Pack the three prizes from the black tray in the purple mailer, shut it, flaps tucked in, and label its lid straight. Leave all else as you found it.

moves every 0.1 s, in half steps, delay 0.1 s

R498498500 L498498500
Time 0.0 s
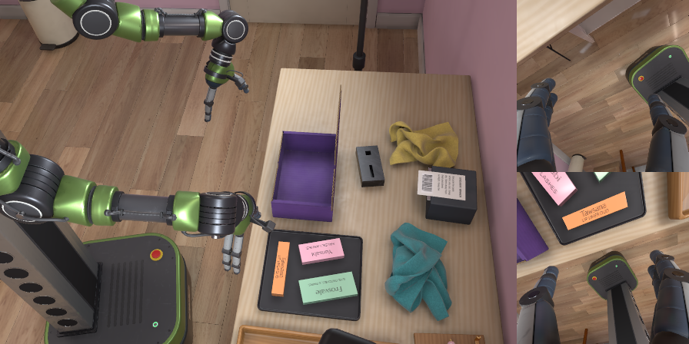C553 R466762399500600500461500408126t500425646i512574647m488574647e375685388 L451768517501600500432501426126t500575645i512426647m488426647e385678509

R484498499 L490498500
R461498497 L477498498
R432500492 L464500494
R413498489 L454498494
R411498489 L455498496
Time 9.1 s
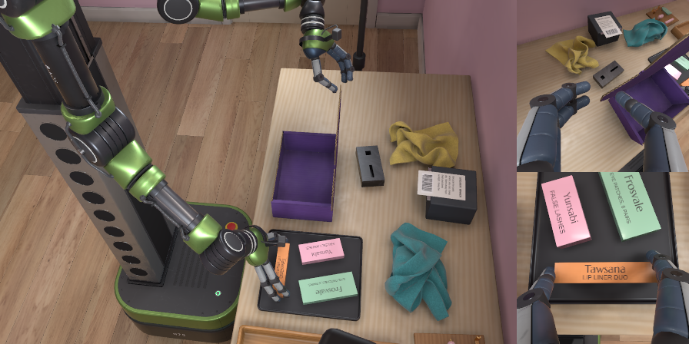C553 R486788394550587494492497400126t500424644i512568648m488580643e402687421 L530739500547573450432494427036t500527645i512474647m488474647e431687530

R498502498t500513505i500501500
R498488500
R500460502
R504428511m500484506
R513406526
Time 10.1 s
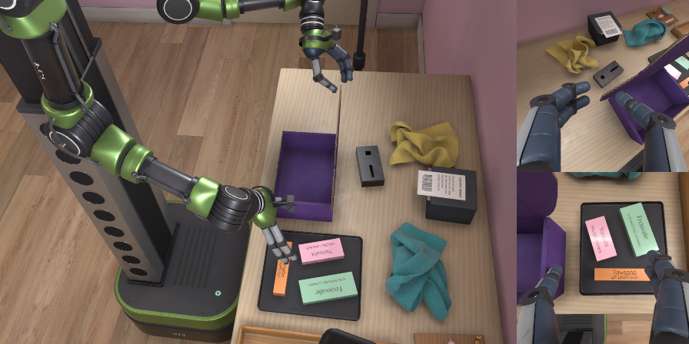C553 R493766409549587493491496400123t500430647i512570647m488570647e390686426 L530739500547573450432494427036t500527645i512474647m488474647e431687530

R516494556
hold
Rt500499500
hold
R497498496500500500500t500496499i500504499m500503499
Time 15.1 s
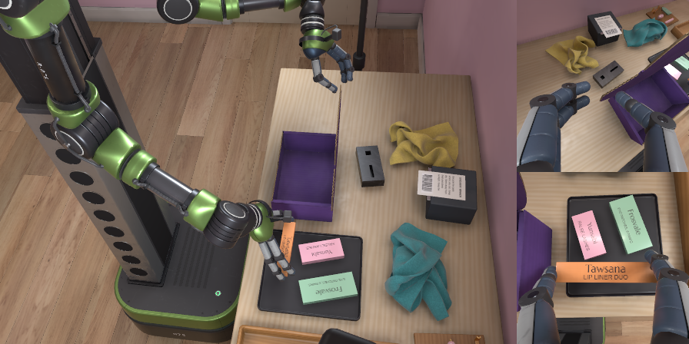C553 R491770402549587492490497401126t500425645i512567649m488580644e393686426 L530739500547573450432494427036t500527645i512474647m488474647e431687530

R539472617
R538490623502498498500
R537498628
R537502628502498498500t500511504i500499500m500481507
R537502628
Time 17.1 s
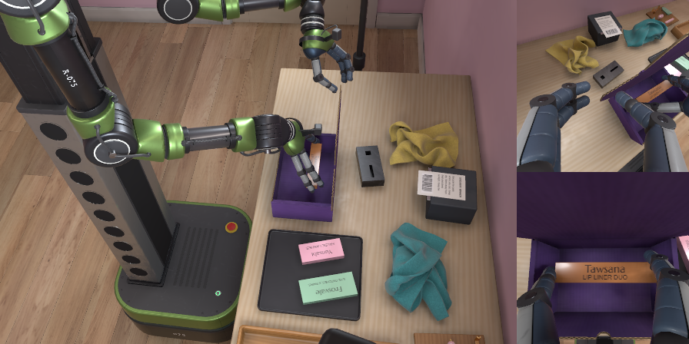C553 R512771458549587493492497400126t500424645i512566649m488579644e406687420 L530739500547573450432494427036t500527645i512474647m488474647e431687530

R517578495
R509570496
R502556500t500510504i500497501
R498540500
R498522500
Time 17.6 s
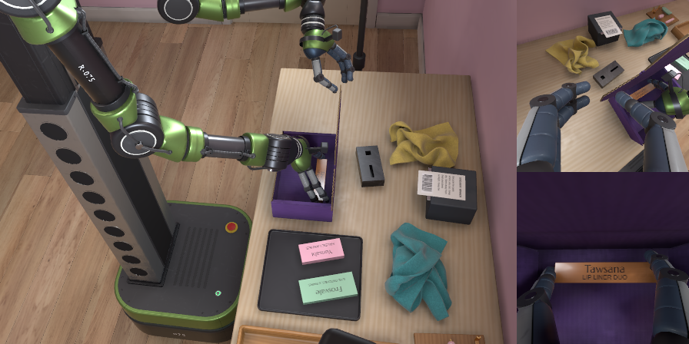C553 R515787457549587493491497400126t500423644i512566649m488578644e419686424 L530739500547573450432494427036t500527645i512474647m488474647e431687530

hold
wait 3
Rt500506502m500490504
R498500498t500501500i500501500m500500501
Rt500498499i500502499m500502499
Rt500497499i500503499m500502499
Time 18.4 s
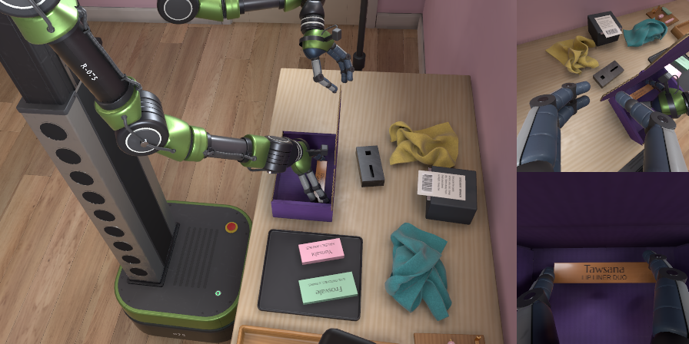C553 R515789457549587493491497400126t500422643i512566650m488581644e422685425 L530739500547573450432494427036t500527645i512474647m488474647e431687530

Rt500496498i500504498m500502498
Rt500492495i500514493m500506495
Rt500488491i500524486m500512491
Rt500491493i500521488m500509493
hold
hold
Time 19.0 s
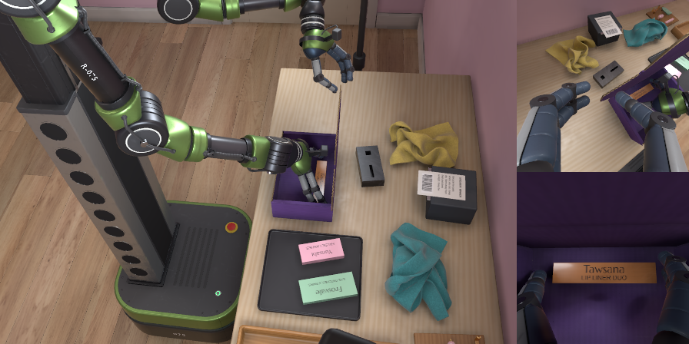C553 R515789457549587493492497400126t500412637i512582641m488588638e421685424 L530739500547573450432494427036t500527645i512474647m488474647e431687530

hold
Rt500499500
R496482501
R490456502
R482424501
R476398500
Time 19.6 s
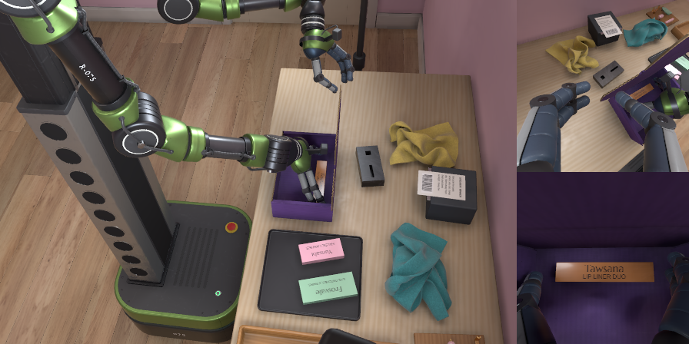C553 R515786457549587493492497400126t500408634i512590636m488591635e419686424 L530739500547573450432494427036t500527645i512474647m488474647e431687530

R473392483500502500500
R472404454500508500500
R473432419500512500500
R475464395500516502500
R477488380502518502500
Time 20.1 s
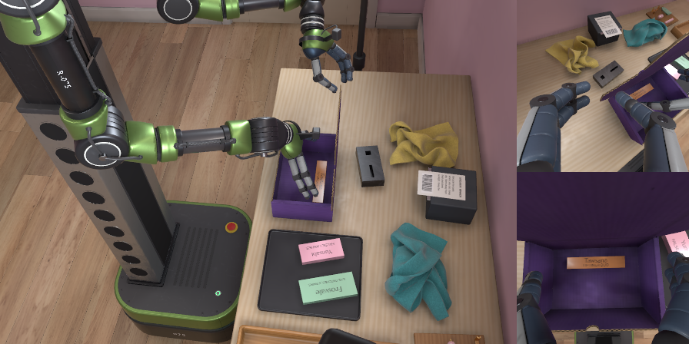C553 R509765451549587492488498401126t500408634i512590636m488591635e401687419 L530739500547573450432494427036t500527645i512474647m488474647e431687530

R478500374502520502500
R477502372500520502500
R477502372500520502500
R478502374500520502500
R480502374500520502500
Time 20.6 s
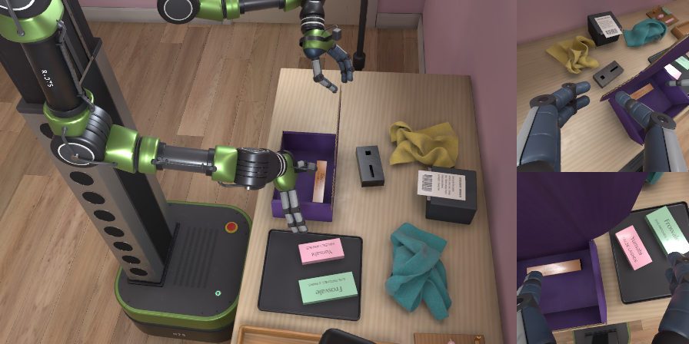C553 R504764423546588487474499403126t500408635i512590636m488591635e393686420 L530739500547573450432494427036t500527645i512474647m488474647e431687530

R485504379500526502500
R492508388501532504500
R500512409501538504500
R511514435503542506500
R517516458503544506500
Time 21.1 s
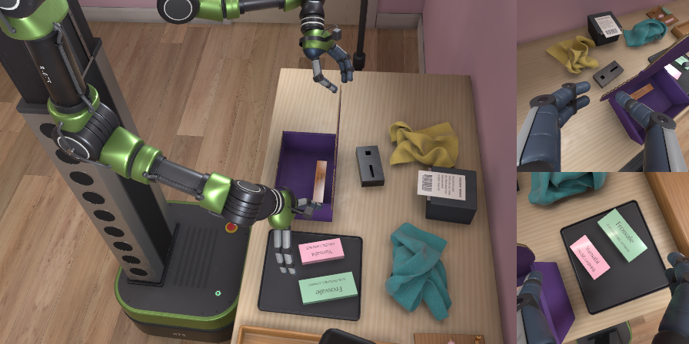C553 R501766397541589480455500411126t500408635i512590636m488591635e395687423 L530739500547573450432494427036t500527645i512474647m488474647e431687530

R521516470503546506500
R522516474503546504500
R522516474503544504500
R522516474503544504500
R522514476503544504500
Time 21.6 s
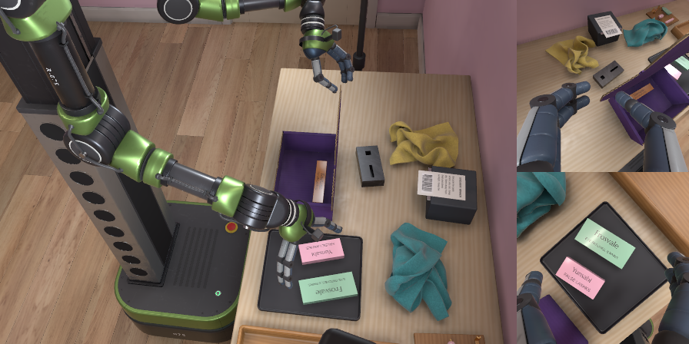C553 R505770389528591471427500432126t500408635i512590636m488591635e401687420 L530739500547573450432494427036t500527645i512474647m488474647e431687530

R522516476505544505500
R522516476505542505500
R522516476505542503500
R522516476503544504500
R519520478503538504500
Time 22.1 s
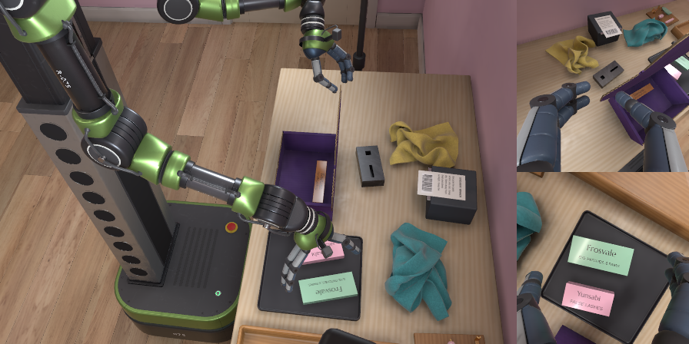C553 R510774383513593467409499460126t500408635i512590636m488591635e411687417 L530739500547573450432494427036t500527645i512474647m488474647e431687530

R515528483502528502500
R506530491502516502500
R501520496500508500500
hold
hold
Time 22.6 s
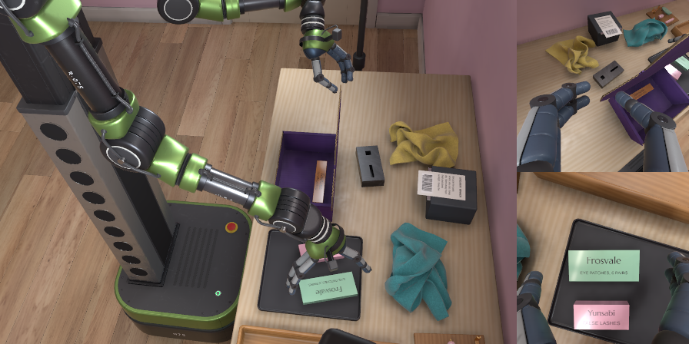C553 R513779380505594466402498479126t500408635i512590636m488591635e420686415 L530739500547573450432494427036t500527645i512474647m488474647e431687530

hold
R500516498t500506504i500496503m500496503
R501534496t500507505i500490507m500489508
R501540494t500507505i500495504
R497530496t500506504i500495504m500495504
